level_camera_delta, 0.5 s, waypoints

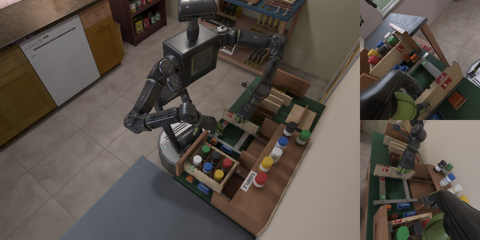R 123 949 657, 0 100 1, 98 0 22, 96, tips 15 -12 123, 21 106 124, 4 106 125, -13 107 122, -28 104 102. L 348 1110 854, 5 100 7, 77 -8 64, 6, tips 21 -36 125, 21 -59 122, 6 -56 123, -10 -40 66, -21 -39 60. Base. Camera 1213, 0 79 61, 100 1 0

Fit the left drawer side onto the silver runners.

R500500499500500500500 L501497501501502500494t500463482i500515494m499513493r500500500l500500500 B500500500
